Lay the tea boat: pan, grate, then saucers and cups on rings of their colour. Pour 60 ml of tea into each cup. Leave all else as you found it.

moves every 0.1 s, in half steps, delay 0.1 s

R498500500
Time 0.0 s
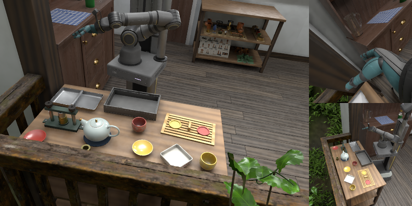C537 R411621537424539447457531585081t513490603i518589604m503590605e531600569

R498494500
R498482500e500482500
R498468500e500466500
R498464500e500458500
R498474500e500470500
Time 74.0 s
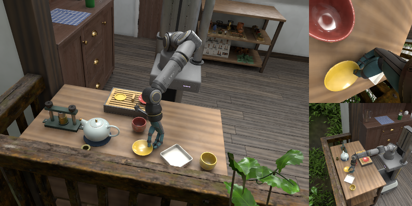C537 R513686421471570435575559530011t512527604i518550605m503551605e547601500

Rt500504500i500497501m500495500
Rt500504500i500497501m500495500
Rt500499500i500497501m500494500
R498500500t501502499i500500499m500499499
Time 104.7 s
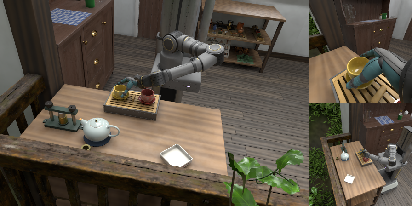C537 R471669493430566473464499593081t512492603i518588604m503587605e583620514

R502496502t501496499i500504499m500505499
R508488503t501490495i500510495m500510495
R517472509t502486492i500514491m500514492
R523460509498500502500t498484490i500514490m500517488
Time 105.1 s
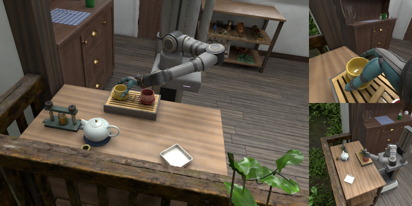C537 R472667493430566473464499593081t513485601i518593602m503594603e584619514

R526450502496498499500t499487490i500514489
R520448487497494495500m500509493
R502456460496488487500t501496496
R480470430497482479500t500498498
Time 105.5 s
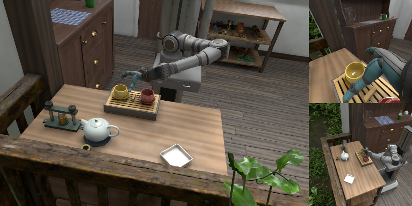C537 R476659493431567471462501592081t513470590i518609590m503610592e587615519

R463484408496478471500
R456492397496474469500
R453498394497474467500
R453504392499472467500
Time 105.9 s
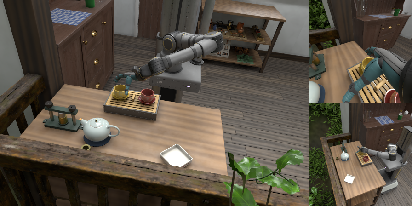C537 R471656476448576461451511586081t512469589i518610589m503611591e577604513

R453512392501472466500
R455518392501472468500
R456520397501474468500
R460522403502476470500
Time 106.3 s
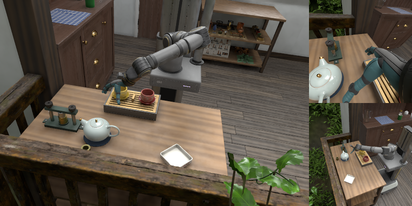C537 R463659457472585455441521578081t512469589i518610589m503611591e558597505

R465520418502480474500
R473518433501482480500
R482512455500488486500
R488510470499492490500
